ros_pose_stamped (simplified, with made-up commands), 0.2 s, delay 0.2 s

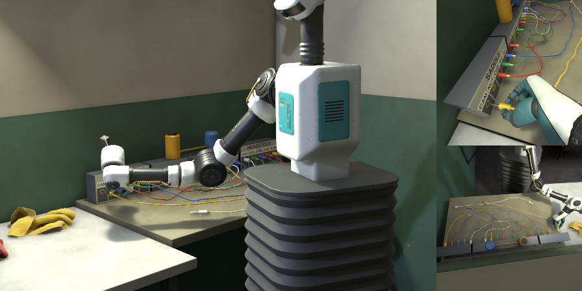R 445 -592 873, 38 -58 -72, -92 -34 -21, 2, tips 16 33 124, 16 58 126, 7 44 67, -10 42 59, -21 40 54. Base. Camera 815 1431 1442, -35 -92 -20, -93 36 -1
pose: {position: {x: 0.4451, y: -0.5918, z: 0.8734}, orientation: {x: 0.737, y: -0.562, z: 0.353, w: 0.125}}
gripper: {position: 0.0024}
thumb: {thumb_x: 0.0157, thumb_y: 0.0335, thumb_z: 0.1242}
index: {index_x: 0.0160, index_y: 0.0580, index_z: 0.1257}
middle: {middle_x: 0.0069, middle_y: 0.0437, middle_z: 0.0666}
ring: {ring_x: -0.0097, ring_y: 0.0416, ring_z: 0.0591}
little: {little_x: -0.0212, little_y: 0.0404, little_z: 0.0538}
base: {forward: 0.0000, left: 0.0000, turn_left: 0.000}

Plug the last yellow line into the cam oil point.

pose: {position: {x: 0.4488, y: -0.5994, z: 0.8733}, orientation: {x: 0.737, y: -0.562, z: 0.353, w: 0.125}}
gripper: {position: 0.0000}
thumb: {thumb_x: 0.0167, thumb_y: 0.0383, thumb_z: 0.1230}
index: {index_x: 0.0169, index_y: 0.0523, index_z: 0.1239}
middle: {middle_x: 0.0069, middle_y: 0.0437, middle_z: 0.0667}
ring: {ring_x: -0.0098, ring_y: 0.0417, ring_z: 0.0581}
little: {little_x: -0.0209, little_y: 0.0405, little_z: 0.0540}
base: {forward: -0.0001, left: 0.0000, turn_left: 0.000}
